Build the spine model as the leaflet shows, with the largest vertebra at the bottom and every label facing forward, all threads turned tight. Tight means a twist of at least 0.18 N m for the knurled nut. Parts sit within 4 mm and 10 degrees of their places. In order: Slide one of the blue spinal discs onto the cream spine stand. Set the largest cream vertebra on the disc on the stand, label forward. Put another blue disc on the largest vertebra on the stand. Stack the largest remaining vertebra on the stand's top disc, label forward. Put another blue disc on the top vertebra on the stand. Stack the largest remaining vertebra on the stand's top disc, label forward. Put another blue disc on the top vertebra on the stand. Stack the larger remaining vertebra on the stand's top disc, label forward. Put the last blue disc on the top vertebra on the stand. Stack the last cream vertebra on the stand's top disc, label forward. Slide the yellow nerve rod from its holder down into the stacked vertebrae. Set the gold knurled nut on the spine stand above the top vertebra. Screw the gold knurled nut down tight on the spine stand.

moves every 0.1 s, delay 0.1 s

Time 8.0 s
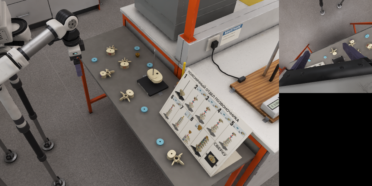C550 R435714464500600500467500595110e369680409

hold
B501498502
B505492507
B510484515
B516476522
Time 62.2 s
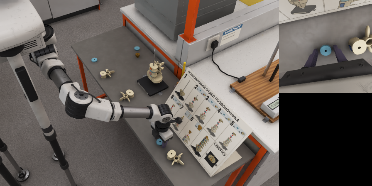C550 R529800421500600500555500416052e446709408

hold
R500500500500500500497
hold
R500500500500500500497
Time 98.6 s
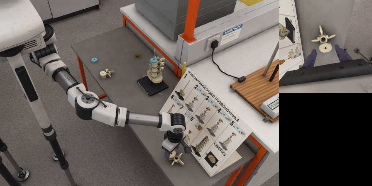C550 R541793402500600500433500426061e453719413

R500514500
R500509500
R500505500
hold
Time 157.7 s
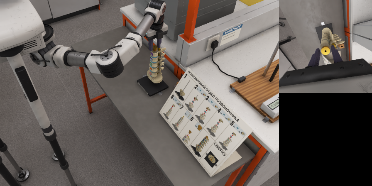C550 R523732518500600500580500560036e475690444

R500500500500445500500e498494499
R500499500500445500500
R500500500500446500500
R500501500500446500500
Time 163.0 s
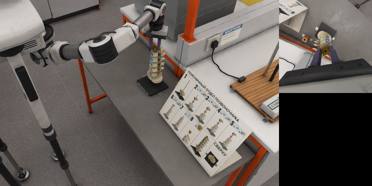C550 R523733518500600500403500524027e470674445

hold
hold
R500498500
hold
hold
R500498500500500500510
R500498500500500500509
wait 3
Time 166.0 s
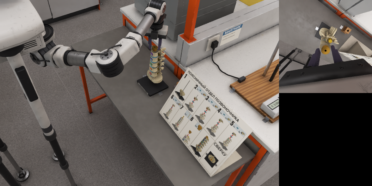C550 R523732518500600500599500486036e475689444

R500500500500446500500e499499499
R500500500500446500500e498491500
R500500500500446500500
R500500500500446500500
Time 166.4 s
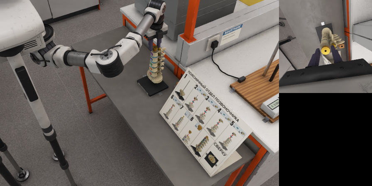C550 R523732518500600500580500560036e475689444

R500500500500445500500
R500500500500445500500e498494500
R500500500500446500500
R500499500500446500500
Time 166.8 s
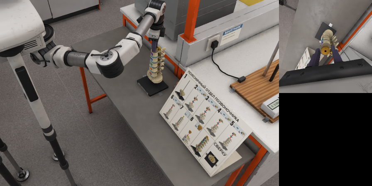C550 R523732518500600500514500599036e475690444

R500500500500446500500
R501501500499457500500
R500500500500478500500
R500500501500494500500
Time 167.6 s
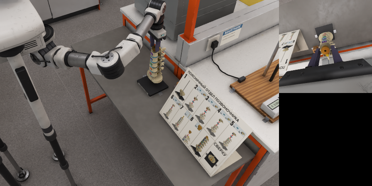C550 R523732518500600500449500586036e475692444

hold
R500500500500500500496
hold
R500500500500500500496
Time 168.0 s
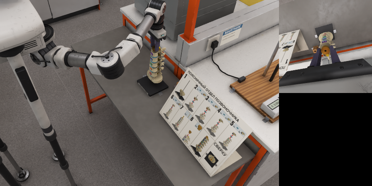C550 R523732518500600500449500586028e475692444

hold
R500500500500500500496
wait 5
R500501500
hold
hold
R500501500500521500500
R500501500500543500500
R500501500500554500500
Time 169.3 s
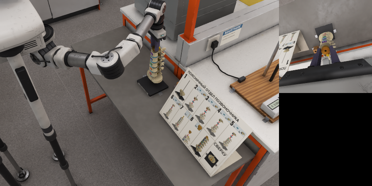C550 R523732518500600500458500591027e475692444

R500501500500554500500
R500501500500554500500
R500501500500554500500
R500501500500555500500
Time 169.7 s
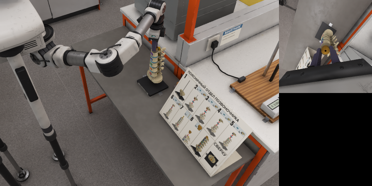C550 R523732518500600500534500594027e474688444

R500501500500555500500
R500501500500554500500e496486501
R500501500500554500500
R500501500500554500500
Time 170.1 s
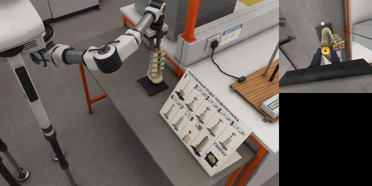C550 R523732518500600500591500542027e473683444

R500501500500555500500
R500501500500555500500
R500501501500554500500e500499500
R500501501500554500500
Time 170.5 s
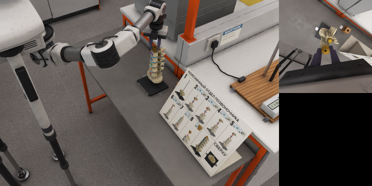C550 R523732518500600500594500466027e471678445

R500500501500554500500e499497500
R500500500500554500500e500503499
R500500500500554500500
R500500500500555500500e498496500
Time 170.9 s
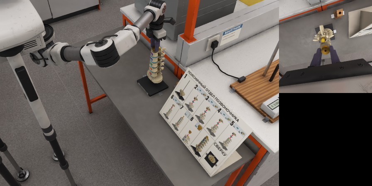C550 R523732518500600500543500409027e471678445

R500500501500555500500e501503499
R500500500500554500500
R500500500500554500500e500501499
R500500500500554500500e501505498
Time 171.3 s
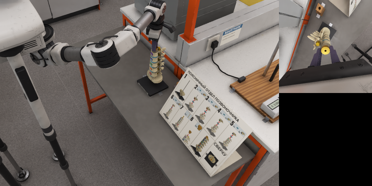C550 R523732518500600500466500406027e471678445

R500500500500554500500
R500500500500555500500e498496500
R500500500500555499500e500503498
R500500500500554499500
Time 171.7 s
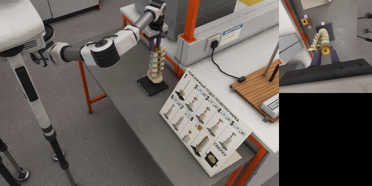C550 R523732518500600500409500458027e471678445

R500500500501550500500
R500500500500533500500
R500500500500513500500
hold
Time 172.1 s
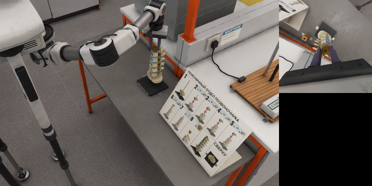C550 R523732518500600500403500523027e471676445

hold
R500500500500500500510
R500500500500500500509
hold
hold
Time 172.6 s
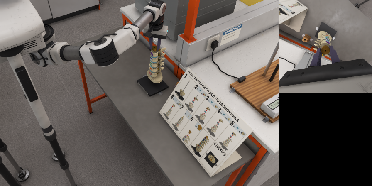C550 R523732518500600500403500525027e471676445

hold
hold
R500500500500488500500
R500500500500467500500
R500500500500452500500
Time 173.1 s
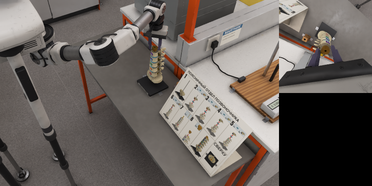C550 R523732518500600500402500519036e471676444

R500500500500447500500e505516498
R500500501500446500500
R500501500499446500500
R500500500499446500500
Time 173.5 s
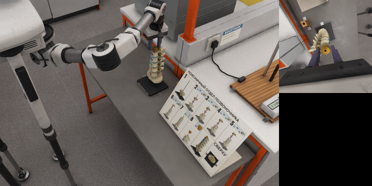C550 R523732518500600501414500448036e472682444

R500500500500445500500
R500500500500445500500
R500500500500446500500
R500500500500446500500
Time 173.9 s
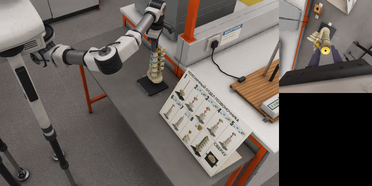C550 R523732518500600500476500403036e474686444

R500500500500446500500
R500500500500446500500
R500500500500446500500
R500500500500446500500e499497499
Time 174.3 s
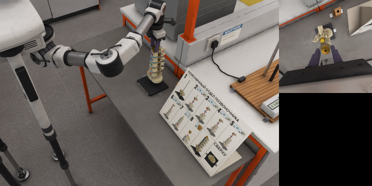C550 R523732518500600500552500414036e475690444

R500501500500445500500
R500500500500445500500
R500500500500446500500
R500500500500446500500e498495499
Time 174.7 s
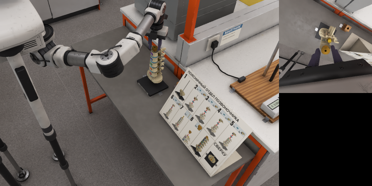C550 R523732518500600500597500476036e475690444

R500500500500446500500
R500500500500446500500
R500500500500446500500
R500500500500446500500e500503499
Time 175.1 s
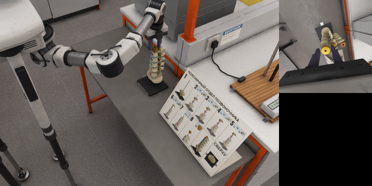C550 R523732518500600500586500552036e475690444

R500500500500445500500e498492500
R500500500500445500500
R500500500500446500500
R500500500500446500500
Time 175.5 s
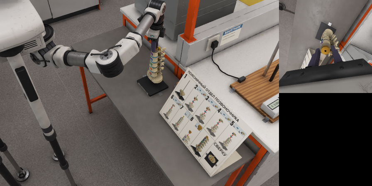C550 R523732518500600500524500597036e475690444

R500500500500446500500
R500500500500457500500
R500500500499478500500
hold
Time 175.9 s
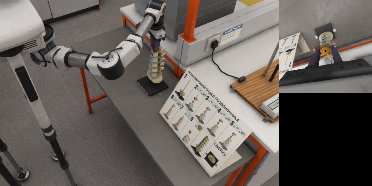C550 R523732518500600500453500588036e476693444

R500500500500500500500
R500500500500501500496
hold
hold
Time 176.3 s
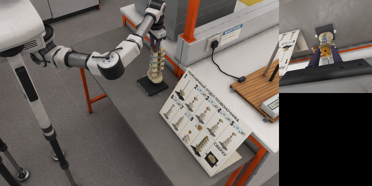C550 R523732518500600500449500586036e476693444

hold
R500500500500500500496
hold
R500500500500500500496
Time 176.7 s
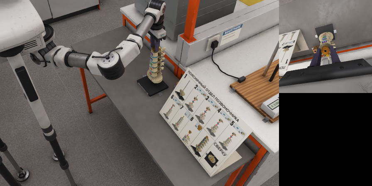C550 R523732518500600500449500586028e476693444

hold
R500500501501500500496
hold
hold
R500500500500500500500
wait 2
R500500501500522500500
R500500501500543500500
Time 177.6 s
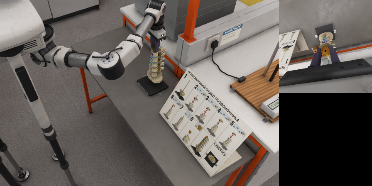C550 R523732518500600500449500586027e476693444

R500500501500553500500
R500500500500554500500
R500500500500555500500
R500500500500555500500
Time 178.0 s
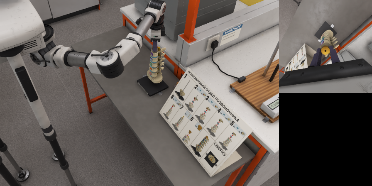C550 R523732518500600500515500599027e475690444

R500500500500554500500
R500500500500554500500
R500500500500554500500
R500500500500554500500e496487500
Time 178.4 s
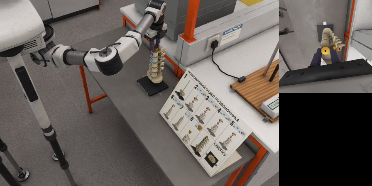C550 R523732518500600500581500559027e474686444

R500500500500554500500
R500500500500555500500
R500500500500555500500
R500500500500554500500
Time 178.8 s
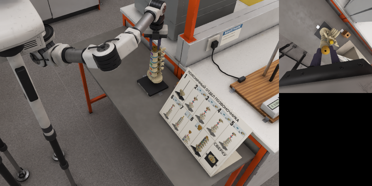C550 R523732518500600500599500485027e472681444

R500500500500554500500e498494501
R500500500500554500500e500500500
R500500500500554500500
R500499500500555500500e501503499
